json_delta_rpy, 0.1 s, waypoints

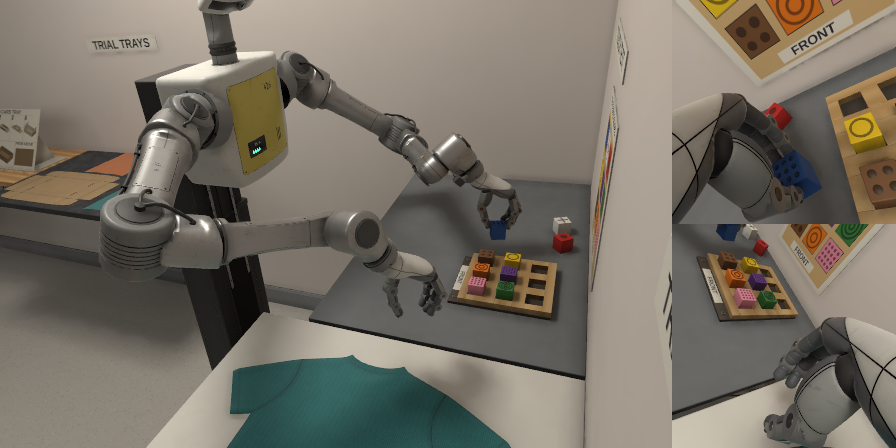R 583 -266 912, -2 0 -100, 76 64 -1, 38, tips 14 24 134, 25 78 136, 7 78 136, -11 79 131. L 682 181 872, 3 1 -100, -95 -30 -3, 31, tips 15 -28 134, 25 -74 135, 7 -75 136, -11 -69 131. Base. Camera 831 -1017 1528, -41 78 -47, 91 41 -11

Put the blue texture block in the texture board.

{"right": {"position": {"x": 0.3, "y": -0.1, "z": 0.0}, "rotation": {"roll": 0.0, "pitch": -0.4, "yaw": 0.0}, "thumb": {"thumb_x": 0.1, "thumb_y": 0.3, "thumb_z": 0.0}, "index": {"index_x": -0.8, "index_y": -0.1, "index_z": -0.3}, "middle": {"middle_x": 0.1, "middle_y": 0.6, "middle_z": 0.1}, "ring": {"ring_x": 0.0, "ring_y": 0.5, "ring_z": 0.0}}, "left": {"position": {"x": 41.1, "y": -29.4, "z": 9.7}, "rotation": {"roll": 0.1, "pitch": 0.2, "yaw": -6.3}, "grip": 0.16, "thumb": {"thumb_x": 1.8, "thumb_y": -21.8, "thumb_z": -6.8}, "index": {"index_x": -1.0, "index_y": 13.2, "index_z": -2.8}, "middle": {"middle_x": -0.3, "middle_y": 8.1, "middle_z": -2.3}}, "base": {"forward": 0.5, "left": -0.2, "turn_left": 0.0}}
